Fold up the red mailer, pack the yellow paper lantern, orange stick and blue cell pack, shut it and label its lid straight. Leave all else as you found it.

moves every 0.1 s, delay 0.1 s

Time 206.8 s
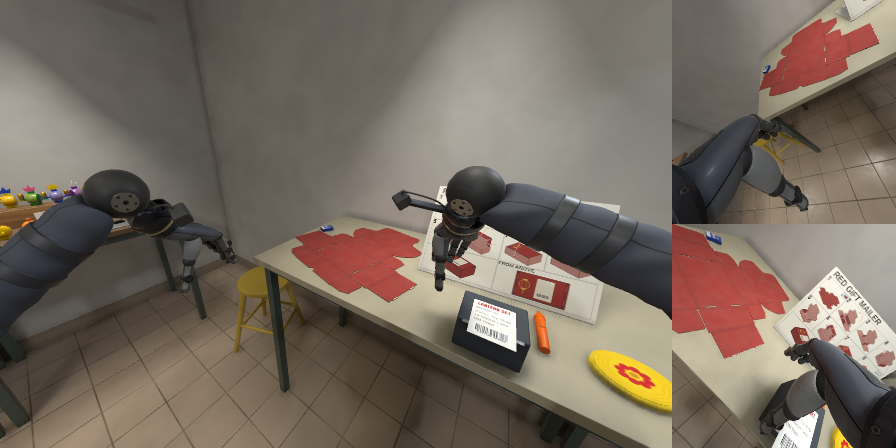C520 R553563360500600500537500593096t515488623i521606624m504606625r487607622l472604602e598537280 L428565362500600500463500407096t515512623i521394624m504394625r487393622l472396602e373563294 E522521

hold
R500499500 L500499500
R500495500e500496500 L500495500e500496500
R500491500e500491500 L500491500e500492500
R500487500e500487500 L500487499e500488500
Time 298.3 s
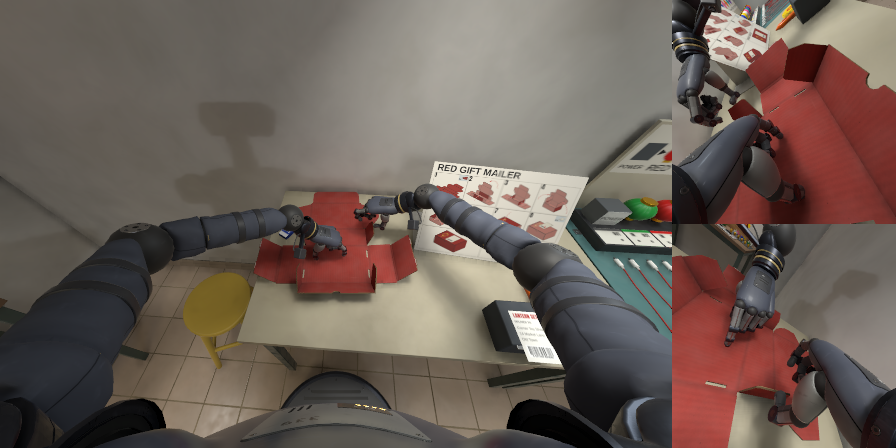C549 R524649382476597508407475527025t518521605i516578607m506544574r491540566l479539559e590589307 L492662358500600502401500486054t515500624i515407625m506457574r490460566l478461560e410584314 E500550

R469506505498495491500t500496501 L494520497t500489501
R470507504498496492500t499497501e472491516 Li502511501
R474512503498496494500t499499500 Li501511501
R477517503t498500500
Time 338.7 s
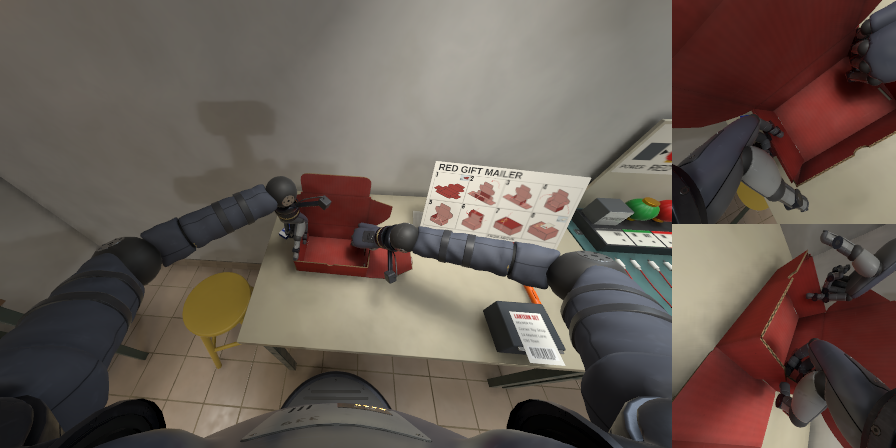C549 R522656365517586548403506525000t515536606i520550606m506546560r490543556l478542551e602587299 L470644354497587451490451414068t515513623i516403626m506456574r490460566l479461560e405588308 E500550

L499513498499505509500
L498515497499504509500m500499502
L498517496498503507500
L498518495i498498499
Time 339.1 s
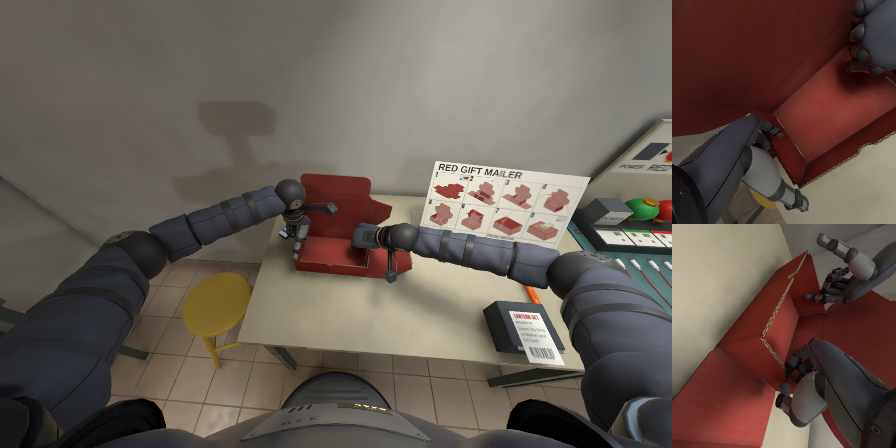C549 R522656365517586548403505525000t515536606i520550606m506546560r490543556l478542551e602587300 L469645355486588454490452413067t515513623i516403626m506458572r490460566l479461560e407586311 E500550

L497519495495500500500
L497522494m499498503
L497524493494500501500m499497504
L497525492m498496505
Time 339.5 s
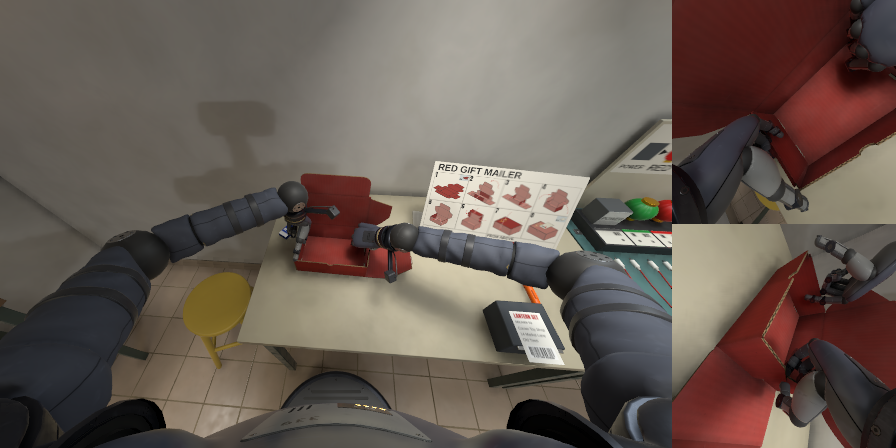C549 R522656366517586548403505525000t515536606i520550606m506546560r490543556l478542551e601587300 L469646356483589457490455411066t515513623i516404626m507459571r490460566l479461560e408586311 E500550

Li498497499m498495506
Li498498499
Li497498499m498494506
hold
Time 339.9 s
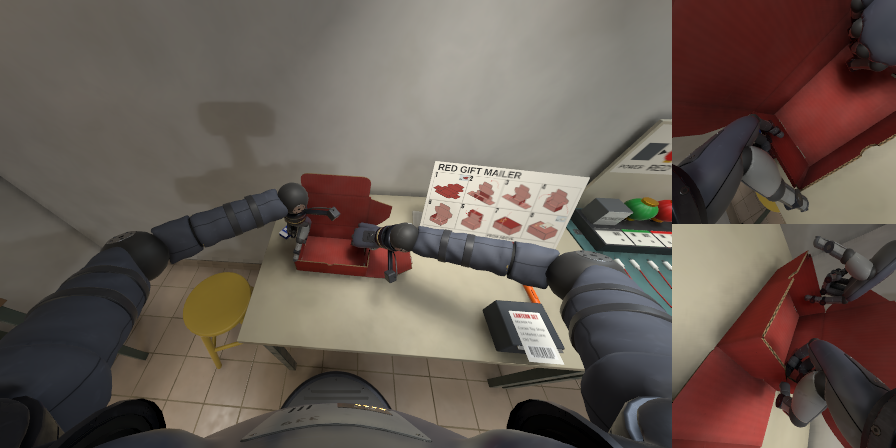C549 R522656366517586548403505525000t515536606i520550606m506546560r490543556l478542551e601587300 L469646356482589459490457410066t515513623i517404626m507459572r490460566l479461560e408587311 E500550

Li496499500m499493507
L498526491
L497528491i496500500
L497529491m498493508
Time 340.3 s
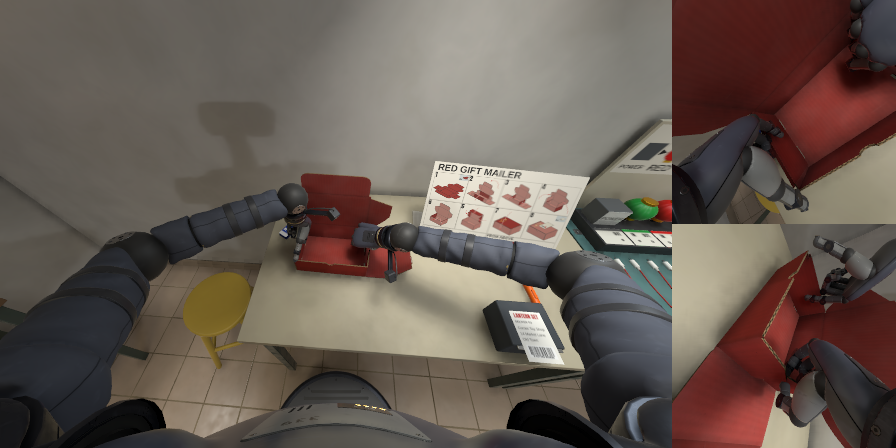C549 R522656366517586548403505525000t515536606i520550606m506546560r490543556l478542551e601587301 L469646356483590459490457410066t515513623i516404626m507458572r490460566l479461560e407587311 E500550

hold
Li496499499m498492508
Lm498493507
Lm498492507
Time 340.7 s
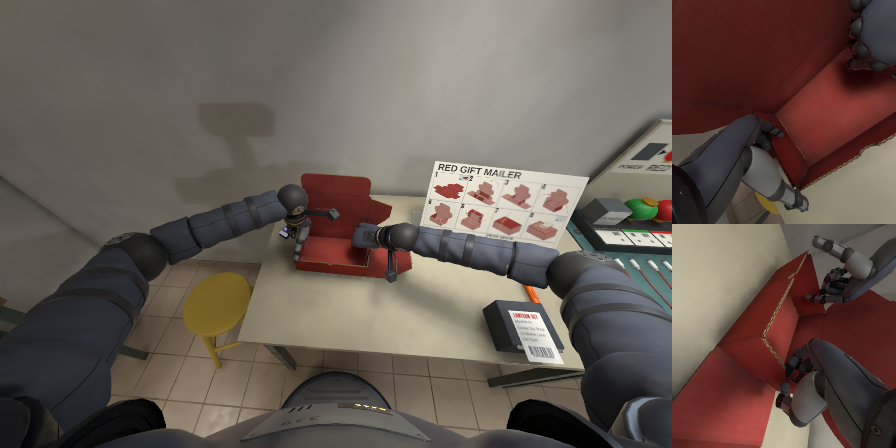C549 R522656366517586548403505525000t515536606i520550606m506546560r490543556l478542551e601587301 L469646356483590460490458410066t515513623i516404626m507458572r490460566l479461560e407587311 E500550

hold
Lm498492508
hold
Li494500499
Lm499491509
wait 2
Li493501500m499490509
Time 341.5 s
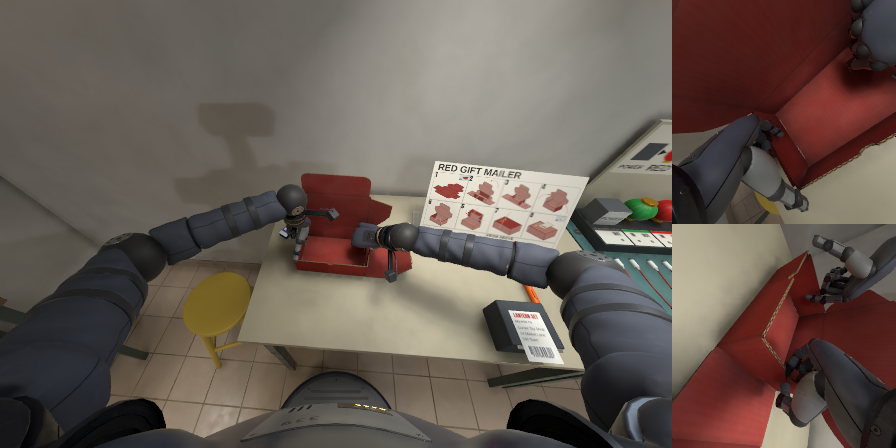C549 R522656366517586548403505525000t515536606i520550606m506546561r490543556l478542551e602587301 L469646356484590461491459409067t515513623i517403626m506458573r490460566l479461560e407587311 E500550

L498528493i493502500
R501508504 L498518497493501502500m499490509
R500508506500500500500 L499504503497500501500
R501508506 L501497506494498497500
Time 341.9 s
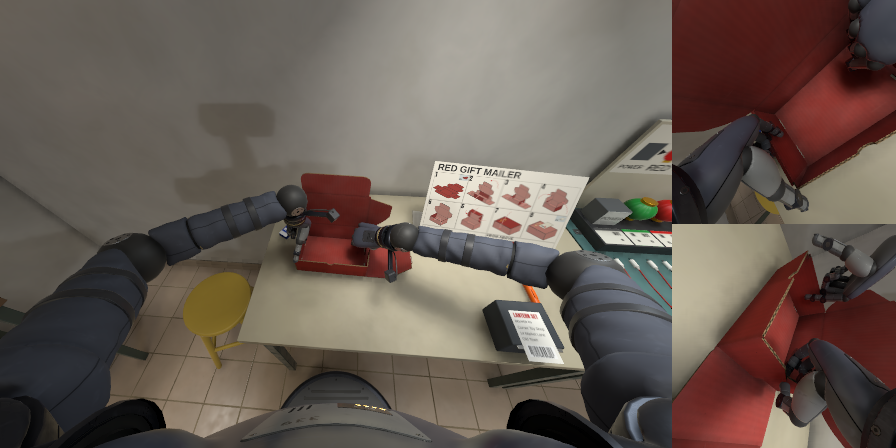C549 R522656366517586548403505524000t515536606i520550606m506546560r490543556l478542551e601587301 L469646355483591462490460409069t515513623i516402626m506456574r490460566l479461560e406587311 E500550

L501496505487496493500i495502499
L500494501488496494500i498501500m500499501
R502508502 L499494500m500503498
R502508502 L499496502498500500500i500501500m500506495
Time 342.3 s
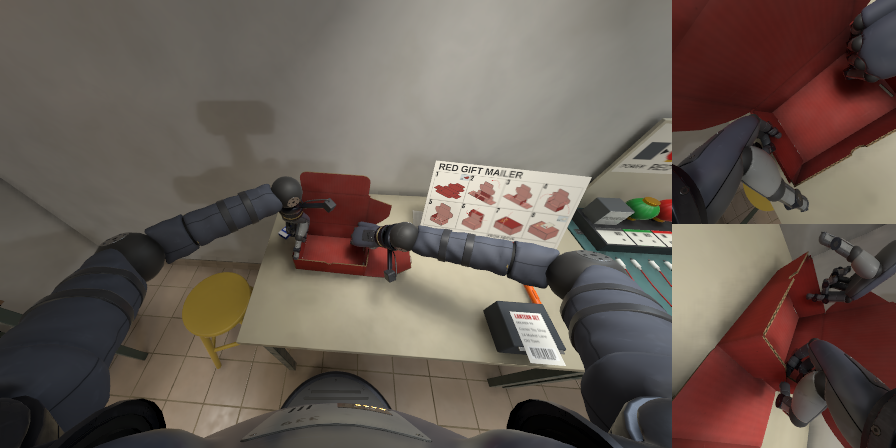C549 R522656366516586548403505524000t515536606i520550606m506546560r490543556l478542551e602587299 L470643354492587452491452413072t515513623i512403625m505448582r490460566l479461560e406586309 E500550

Li500501500m501507494
Lm501505495
Li500499500
Li501499500
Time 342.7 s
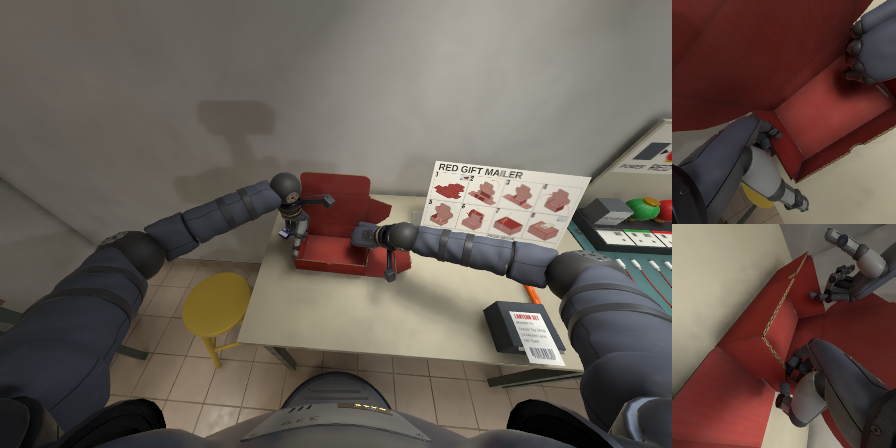C549 R521656366517586548403505524000t515536606i520550606m506546560r490543556l478542551e601587299 L470642355492587451490450414069t515513623i513403626m506454577r490460566l479461560e406586310 E500550

R503508501
Li501499500
R503508502
Li501499500
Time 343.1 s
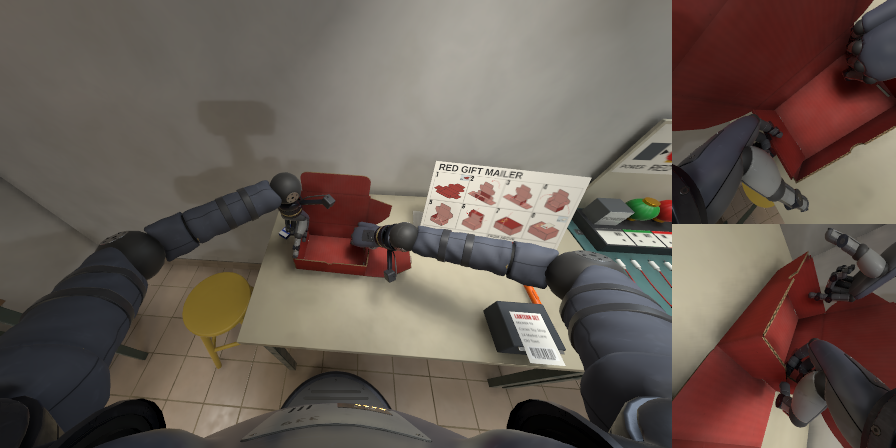C549 R522656366517586548403505524000t515536606i520550606m506546560r490543556l478542551e601587299 L470642355492587451490450414068t515513623i514403626m506456575r490460566l479461560e406586310 E500550

hold
Li500499499
hold
Li500498499
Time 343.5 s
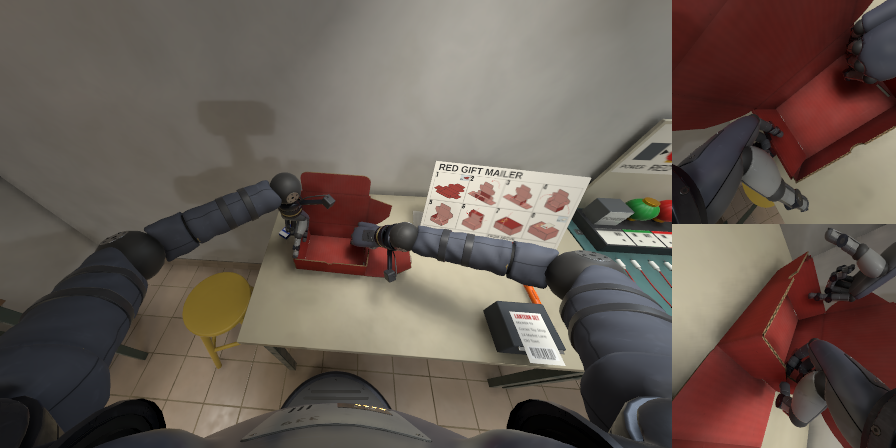C549 R522656366517586548403505524000t515536606i520550606m506546560r490543556l478542551e601587299 L470642355492587451490450414068t515513623i516402626m506456575r490460566l479461560e406586310 E500550

hold
L499504503499500499500i499500500
L498507505499499497500
L497509504i499501501
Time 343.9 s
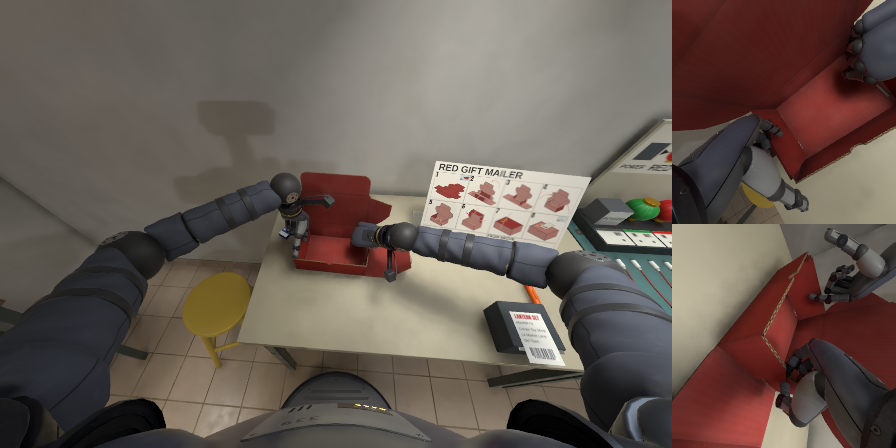C549 R522656366517586548403505524000t515536606i520550606m506546560r490543556l478542551e601587299 L470642355492587451490450414069t515513623i516402625m506456575r490460566l479461560e406586310 E500550

L497510502500501502500i499501500
L498511500501503506500i499502500
L498513499500505509500
L498515497499505510500
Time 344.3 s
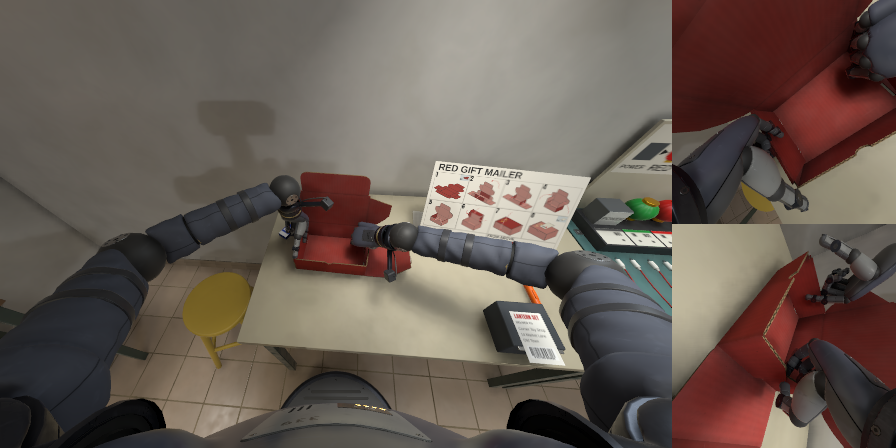C549 R522656366517586549403505524000t515536606i520550606m506546560r490543556l478542551e601587300 L469645356490587453489452413067t515513623i516405626m507457574r490460566l479461560e407587310 E500550

L498517496498503508500i498499500
L498518496
R502508502 L497519495m499498502
L496521494495500500500
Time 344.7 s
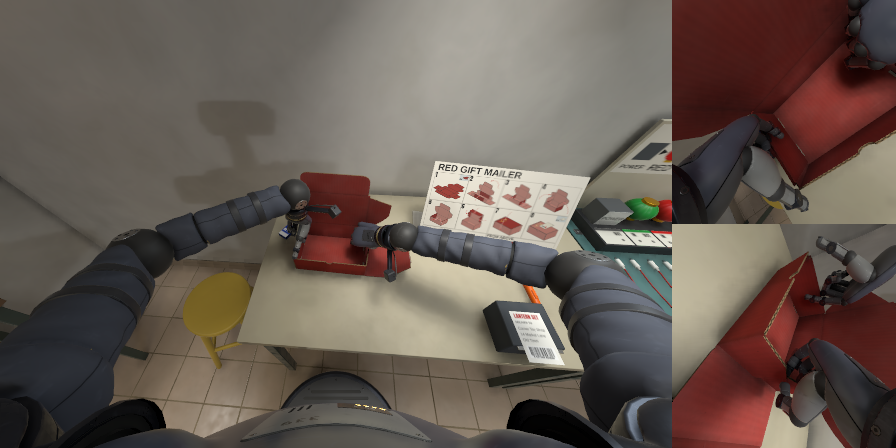C549 R522656367516586549403505524000t515536606i520550606m506546560r490543556l478542551e601587300 L469646357479588457490454412065t515513623i516406626m507458572r490460566l479461560e409586312 E500550

L496524493
L496525492m498498503
Li499496499m498497504
Li498496499
